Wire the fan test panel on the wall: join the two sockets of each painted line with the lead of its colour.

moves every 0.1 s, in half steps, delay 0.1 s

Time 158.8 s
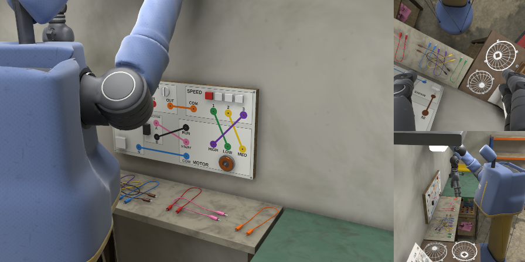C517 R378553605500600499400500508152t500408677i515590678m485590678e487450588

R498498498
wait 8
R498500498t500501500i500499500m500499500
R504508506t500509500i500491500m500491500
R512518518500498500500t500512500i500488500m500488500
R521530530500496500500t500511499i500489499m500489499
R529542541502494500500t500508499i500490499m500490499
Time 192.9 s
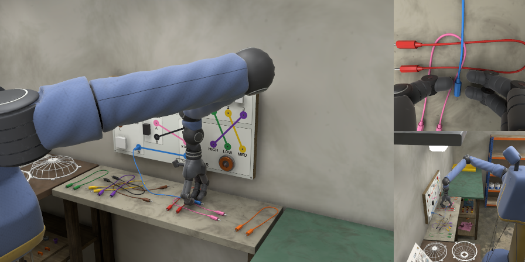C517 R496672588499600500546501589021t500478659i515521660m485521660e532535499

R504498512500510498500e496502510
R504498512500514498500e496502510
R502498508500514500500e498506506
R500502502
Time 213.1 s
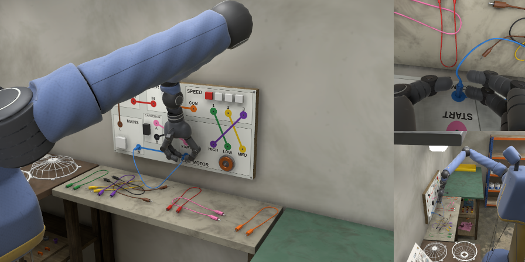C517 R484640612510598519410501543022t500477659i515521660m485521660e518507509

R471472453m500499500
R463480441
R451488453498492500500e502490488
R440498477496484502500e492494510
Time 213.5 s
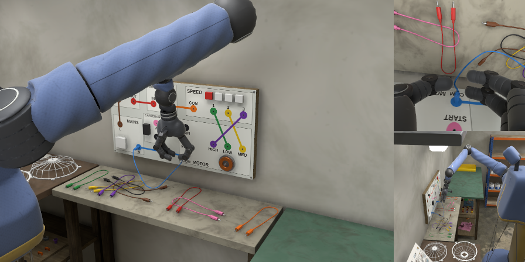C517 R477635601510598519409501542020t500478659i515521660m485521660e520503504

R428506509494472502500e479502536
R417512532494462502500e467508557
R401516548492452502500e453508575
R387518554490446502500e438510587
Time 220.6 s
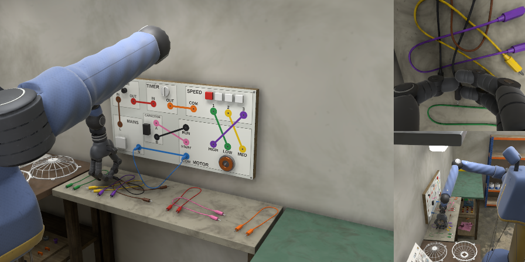C517 R405666634509599510438514423000t500487658i515502659m485512659e463522562

R512374490500536506500e533440465
R518366490502544508500e535434459
R518364490504550508500
R518364490504554508500
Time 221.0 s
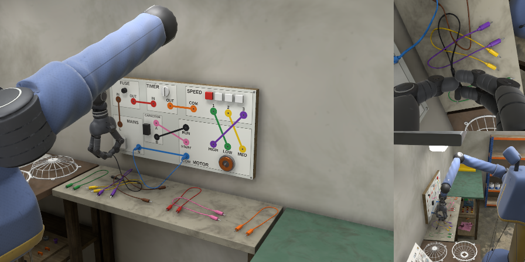C517 R408640632507599510420512441000t500487659i515502659m485512659e470507554

R516366490504552508500e529446457
R514364492504548506500e519442458
R510362492504544506500e511442460
R506362494504540504500e503442462
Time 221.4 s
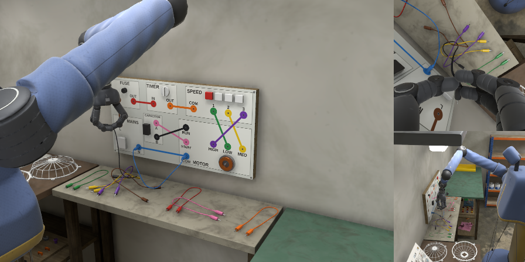C517 R412610630505599511403508476000t500487659i515502659m485512659e477494543

R504362496504536504500e493440466
R502362498504534502500t500524482i500483488m500478488e487440468
R502362496504532502500e481440470
R502366496504532502500e477442470
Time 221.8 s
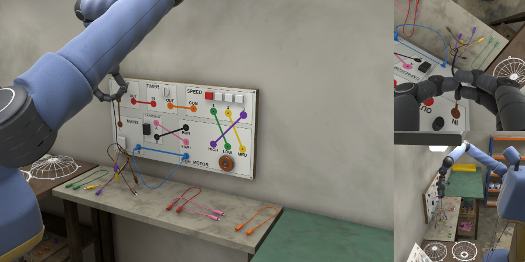C517 R414580629506599514400505505000t500487659i515501659m485512660e477480534

R500368496504532502500e469438469
R498384496504528500500e451422461
R498402498504524498500e437408451
R498426498504518498500e441424457
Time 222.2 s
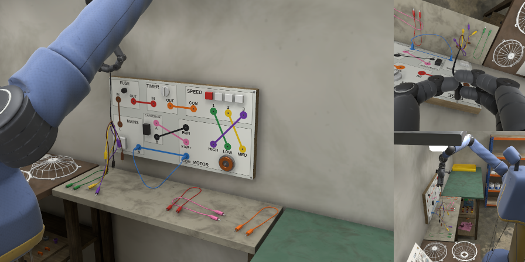C517 R415549629508598516405503530000t500487659i515501659m485512660e466459522

R498448498502512500500e459450469
R500474500e478478486
Re494494498
hold
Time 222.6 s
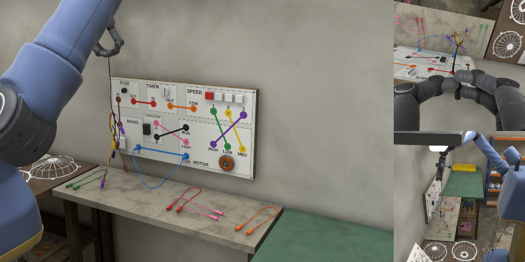C517 R415540628509598517407502537000t500487659i515501659m485512660e460451517

hold
hold
hold
R494496498
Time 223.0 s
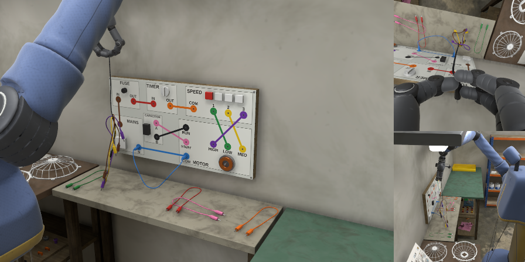C517 R416540629509598517407502537000t500487659i515501659m485512660e460451517

R494496498
hold
hold
hold
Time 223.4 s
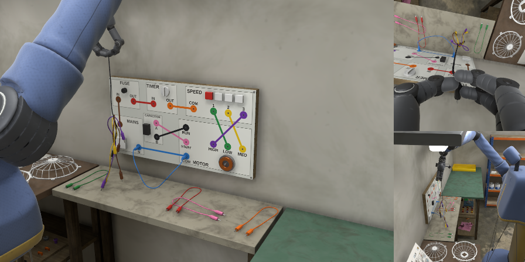C517 R415540628509598517407502537000t500487659i515501659m485512660e460451517

hold
hold
hold
hold
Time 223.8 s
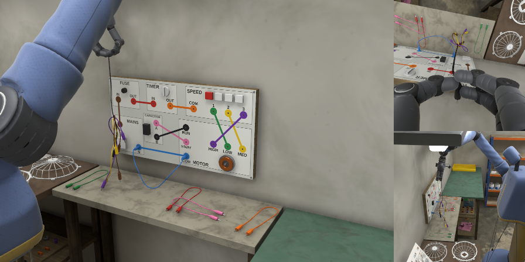C517 R415540628509598517407502537000t500487659i515501659m485512660e460451517

hold
hold
hold
hold
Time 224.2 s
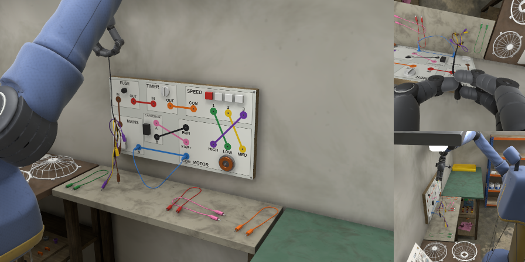C517 R415540628509598517407502537000t500487659i515501659m485512660e460451517

hold
hold
hold
hold
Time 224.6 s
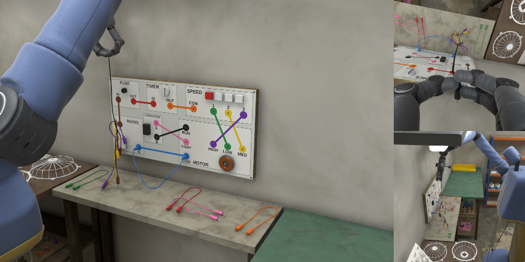C517 R415540628509598517407502537000t500487660i515501659m485512660e460451517

hold
hold
hold
hold
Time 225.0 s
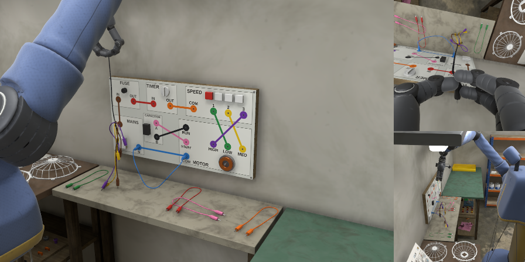C517 R415540628509598517407502537000t500487660i515501659m485512660e460451517

hold
hold
hold
hold
